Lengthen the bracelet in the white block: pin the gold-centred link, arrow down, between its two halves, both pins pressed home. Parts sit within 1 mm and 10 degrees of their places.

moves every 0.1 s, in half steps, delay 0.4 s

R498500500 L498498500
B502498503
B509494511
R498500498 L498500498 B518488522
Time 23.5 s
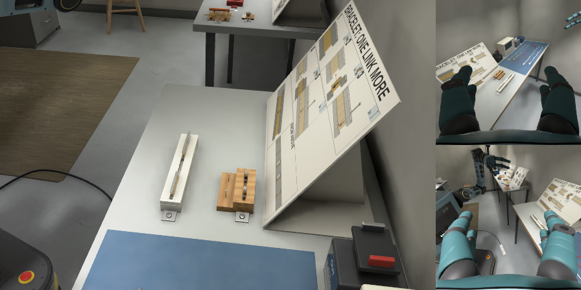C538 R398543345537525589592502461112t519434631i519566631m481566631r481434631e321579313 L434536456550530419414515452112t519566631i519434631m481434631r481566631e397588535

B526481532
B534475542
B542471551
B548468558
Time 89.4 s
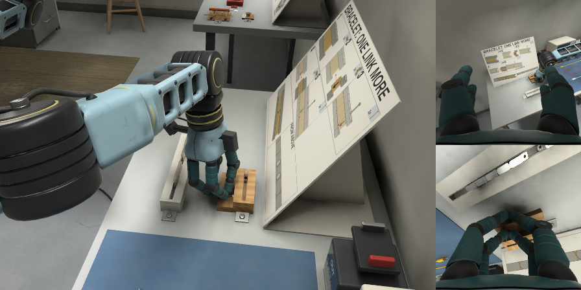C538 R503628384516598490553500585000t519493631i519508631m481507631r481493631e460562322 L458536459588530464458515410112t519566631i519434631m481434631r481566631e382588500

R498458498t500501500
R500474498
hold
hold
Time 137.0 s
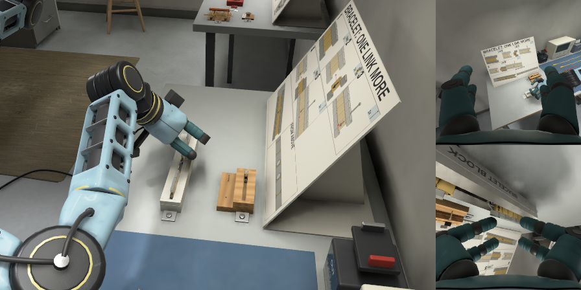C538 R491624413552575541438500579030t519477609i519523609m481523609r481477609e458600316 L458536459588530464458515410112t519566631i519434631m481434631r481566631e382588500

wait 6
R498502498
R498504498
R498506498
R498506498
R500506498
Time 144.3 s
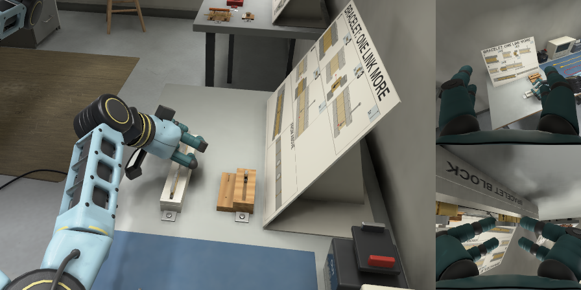C538 R491624411560559554433500574030t519477609i519523609m481523609r481477609e455606306 L458536459588530464458515410112t519566631i519434631m481434631r481566631e382588500

hold
R503502493
hold
hold
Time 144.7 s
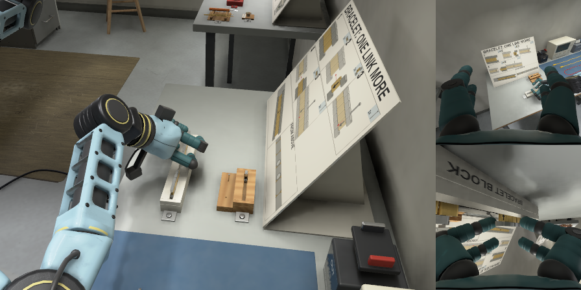C538 R491624411560559554433500574030t519477609i519523609m481523609r481477609e455606306 L458536459588530464458515410112t519566631i519434631m481434631r481566631e382588500

R501502496
hold
hold
R499500496
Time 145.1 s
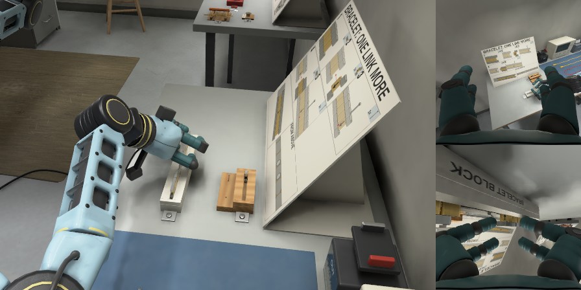C538 R491624411560559554433500574030t519477609i519523609m481523609r481477609e455606306 L458536459588530464458515410112t519566631i519434631m481434631r481566631e382588500

R500496498
R500492498
R500486498498500500500
R501484494490500510500
R502482491482500521500
R504484491474500529500
R504486491471500533500e521450538
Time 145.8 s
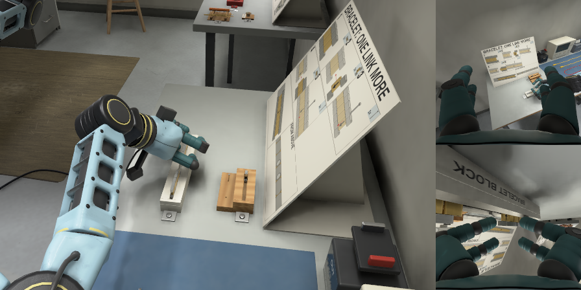C538 R492624411560559554433500574030t519477609i519523609m481523609r481477609e455606306 L458536459588530464458515410112t519566631i519434631m481434631r481566631e382588500

R504490489469500534500
R504490489469500536500
R502494489469500536500
R502496489467500536500
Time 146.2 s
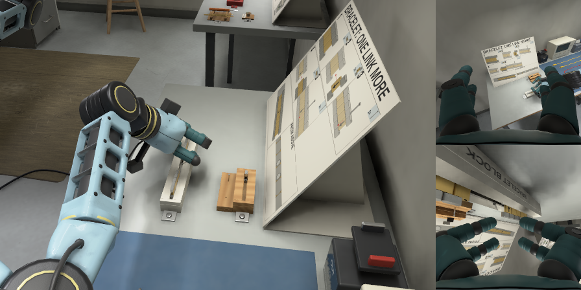C538 R492622410555567549433500574030t519477609i519523609m481523609r481477609e457602308 L458536459588530464458515410112t519566631i519434631m481434631r481566631e382588500

R501498487467500536500
R501498487467500536500
R499500488469500536500
R499502488471500533500
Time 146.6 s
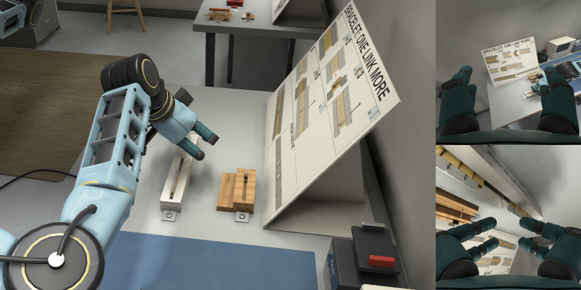C538 R493622408541584537433500574030t519477609i519523609m481523609r481477609e460595315 L458536459588530464458515410112t519566631i519434631m481434631r481566631e382588500

R498500492479500525500
hold
R497498497
hold
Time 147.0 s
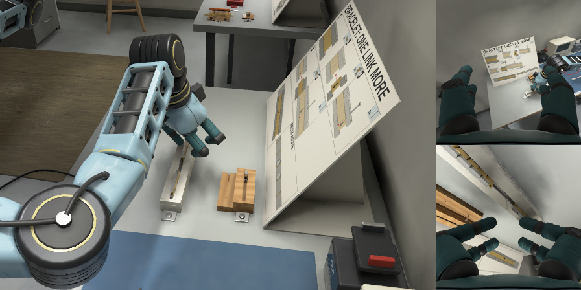C538 R493622406523595521433500574030t519477609i519523609m481523609r481477609e460590323 L458536459588530464458515410112t519566631i519434631m481434631r481566631e382588500

hold
hold
hold
hold
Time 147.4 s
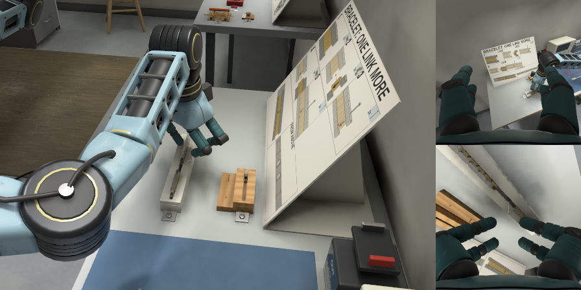C538 R493622405513598512433499574030t519477609i519523609m481523609r481477609e460587329 L458536459588530464458515410112t519566631i519434631m481434631r481566631e382588500

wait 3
R494498499508498490500
R488498503517498478500
R484500504526498469500
R482498504531500466500
R480500503533498466500
R481500504533498466500
